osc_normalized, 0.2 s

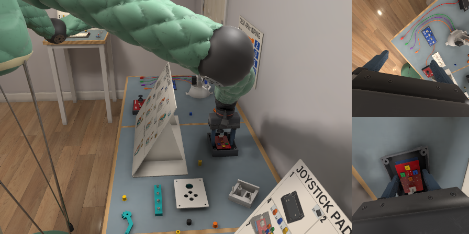R 670 -471 826, 0 0 -100, -76 64 0, 62. L 906 236 1119, 2 1 -100, 0 -100 -1, 110. Base. Camera -167 -1056 1503, 62 62 -49, 71 -70 0

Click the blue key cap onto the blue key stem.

[0.001, 0.000, 0.025, 0.000, 0.000, 0.000, -0.23, 0.000, 0.000, 0.000, 0.000, 0.000, 0.000, -1.00, 0.000, 0.000, 0.000]
